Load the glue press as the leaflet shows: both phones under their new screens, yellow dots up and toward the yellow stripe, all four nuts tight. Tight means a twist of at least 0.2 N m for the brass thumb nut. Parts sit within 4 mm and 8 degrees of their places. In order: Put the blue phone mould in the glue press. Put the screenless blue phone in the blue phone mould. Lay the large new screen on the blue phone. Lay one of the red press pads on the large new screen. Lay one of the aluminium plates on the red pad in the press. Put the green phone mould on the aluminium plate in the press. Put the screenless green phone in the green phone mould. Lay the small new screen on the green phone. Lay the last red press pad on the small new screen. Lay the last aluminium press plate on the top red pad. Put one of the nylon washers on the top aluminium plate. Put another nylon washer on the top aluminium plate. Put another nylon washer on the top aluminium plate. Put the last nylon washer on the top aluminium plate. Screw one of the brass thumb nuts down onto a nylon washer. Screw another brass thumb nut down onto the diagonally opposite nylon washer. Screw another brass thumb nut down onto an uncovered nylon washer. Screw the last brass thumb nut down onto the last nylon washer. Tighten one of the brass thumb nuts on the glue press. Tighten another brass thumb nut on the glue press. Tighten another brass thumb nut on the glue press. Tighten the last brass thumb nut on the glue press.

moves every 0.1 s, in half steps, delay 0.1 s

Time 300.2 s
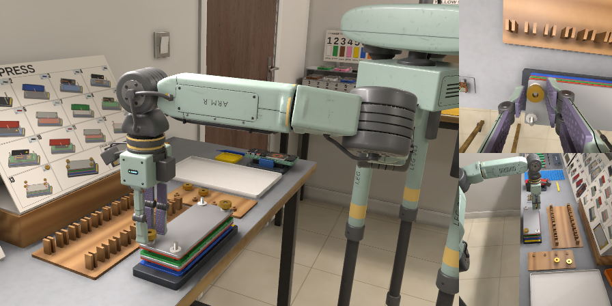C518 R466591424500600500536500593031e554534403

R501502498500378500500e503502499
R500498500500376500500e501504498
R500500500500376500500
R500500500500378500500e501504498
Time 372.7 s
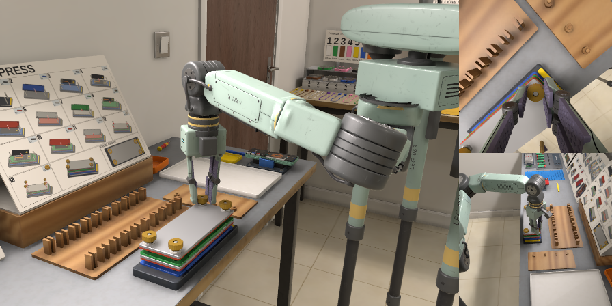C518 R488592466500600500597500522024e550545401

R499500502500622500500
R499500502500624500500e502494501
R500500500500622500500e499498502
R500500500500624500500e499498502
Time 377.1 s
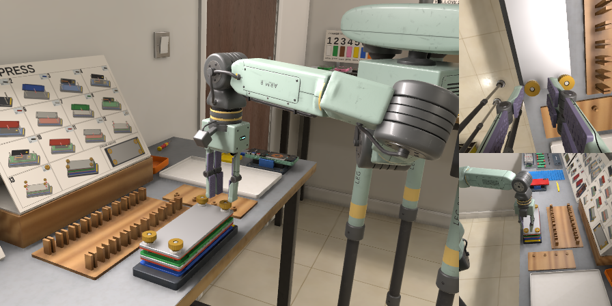C518 R499587460500600500421500561035e566533400

R505510497500388500500e505504497
R503516499500390500500e511484504
R502520501500410500500
R502518501500434500500
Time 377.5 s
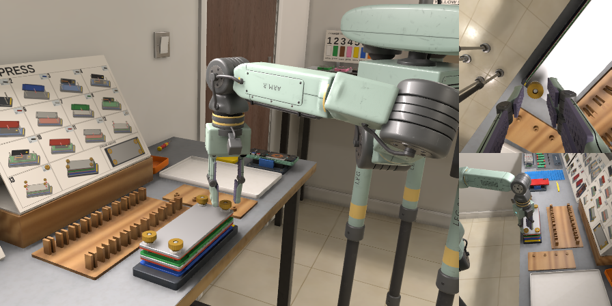C518 R500590459500600500403500474035e568533399

R500510500500464500500
hold
R500500500502498501500
hold
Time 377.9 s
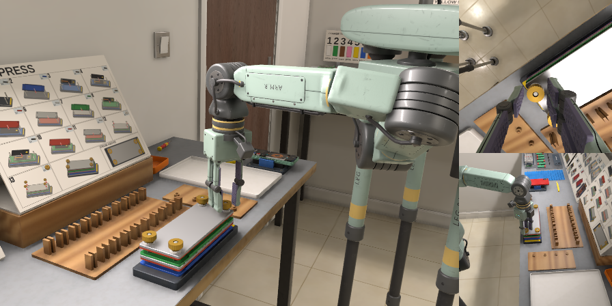C518 R500591459500600499412500453035e569529401

R500502500500508500478
R500502500500550500500
R500500500500596500500e485548482
R500500500500620500500
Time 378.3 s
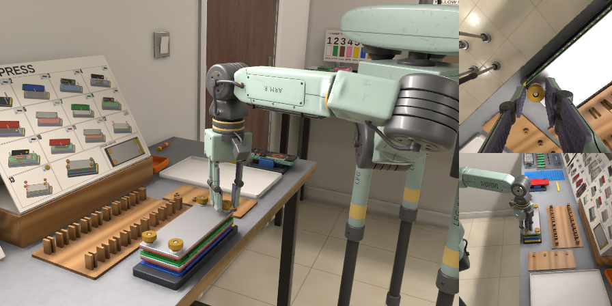C518 R500592459500600500403500475026e569531400

R500500500500622500500
R500500500500624500500e481556487
R502500501500622500500e484546490
R502500501500622500500e495518496
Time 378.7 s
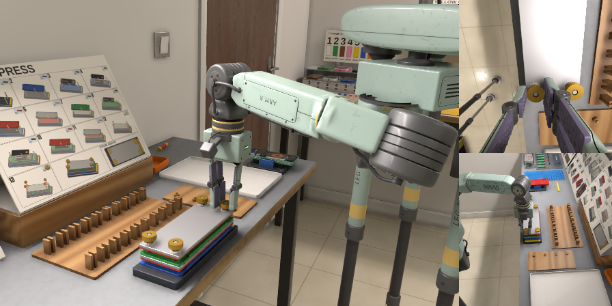C518 R500592459500600500419500559024e565542397

R502500501500624500500e499508497
R503500499500622500500e502498501
R503500499500624500500e500502500
R503500499500620500500e502500501
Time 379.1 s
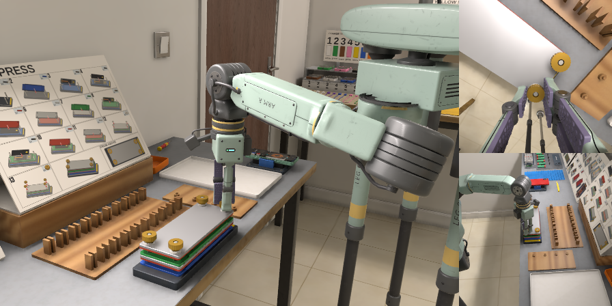C518 R500592459500600500485500599024e564545396

R503500499500624500500e497504501
R503500499500624500500e499498502
R503500499498622499500e498502499
R503500499498624499500e500498500
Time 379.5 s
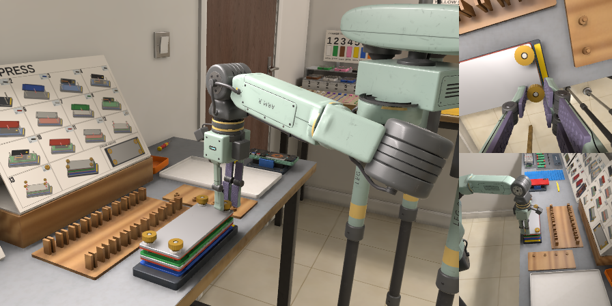C518 R500592459500600501575500566024e564546396

R501500498500622500500e506486502
R501500498500620500500e504494499
R501500498500622500500e502496501
R501500498499622502500e500502500
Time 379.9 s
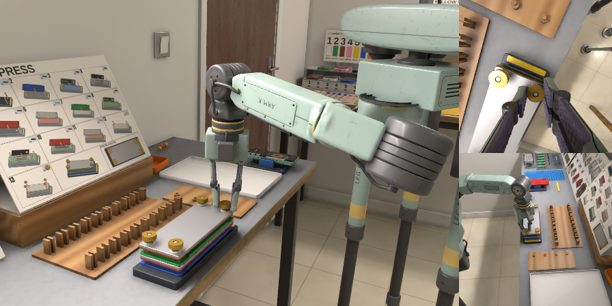C518 R500592459500600501599500484024e564545396

R501500498499624502500e502498501
R501500498499624502500e500502500
R501500498500624500500e502496501
R501500498499624502500e500502500
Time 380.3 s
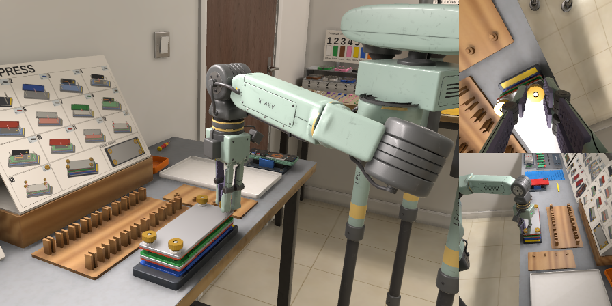C518 R500592459500600500558500419024e564546396

R501500498499622502500
R501500498500622500500
R500500500500606500514
R500500500500526500507
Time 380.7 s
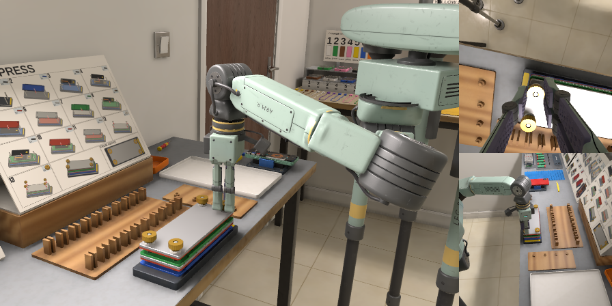C518 R500592459500600500464500407024e562550396

R500500500500434500500
R500500500500388500500e520450505
R500500500500380500500
R500500500500376500500
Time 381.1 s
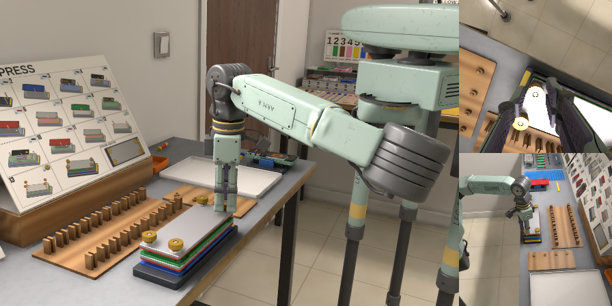C518 R500592459500600500507500400031e563548396

R500500500500378500500
R498500499500378500500
R500500500502378501500e513474506
R500498500502378501500e509482505
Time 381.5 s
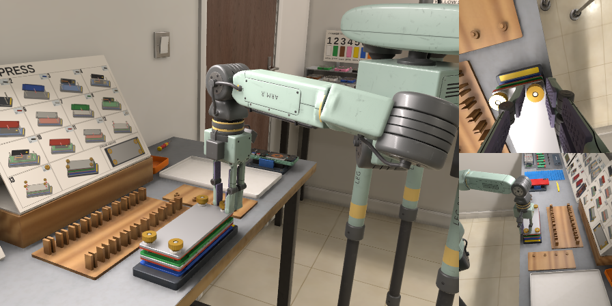C518 R500592459500600500582500443031e567537398

R501500498502380501500e504498501
R501500498500378500500e501494503
R500500500500380500500e500502500
R500500500500376500500e500500500
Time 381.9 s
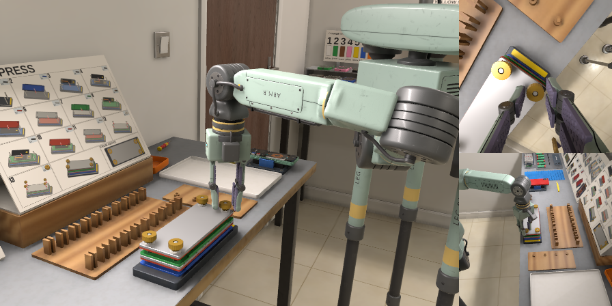C518 R500592459500600500596500527031e568535399

R500500500500378500500e500500500
R500500500500378500500e498504499
R500500500500378500500e502498501
R500500500500378500500e501504496
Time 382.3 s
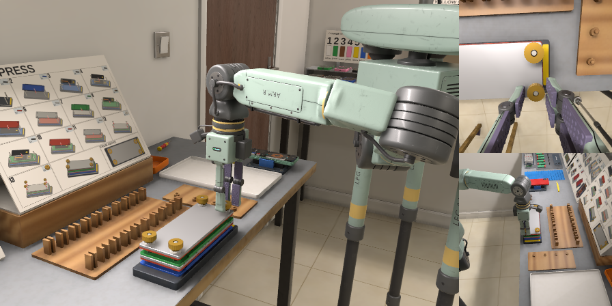C518 R500592459500600500549500587031e568535399

R500500500500378500500e500498500
R500500500502378501500e500502500
R500500500500380500500e501504498
R502500501501378498500e502496501
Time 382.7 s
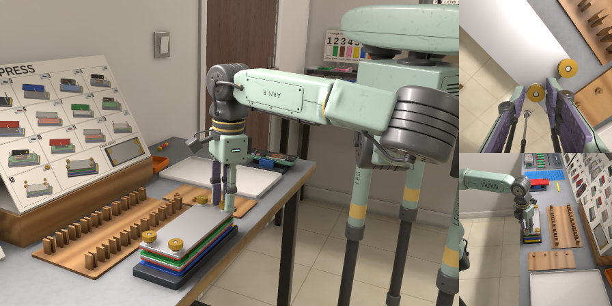C518 R500592459500600500453500588031e568535399

R500500500501396498481e497508497
R500500500500470500500e489534490
R500500500500560500500
R500500500500604500500
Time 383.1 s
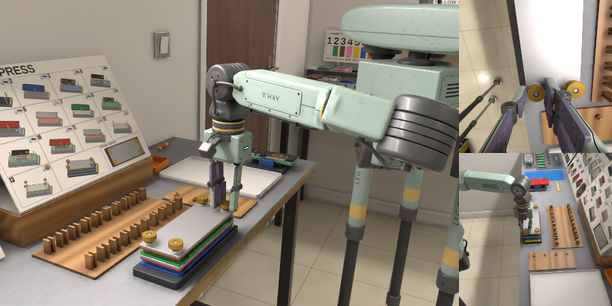C518 R500592459500600500416500554026e567538398

R500500500500612500500
R500500500500616500500e493520496
R501500498500614500500
R501500498500612500500e504496499
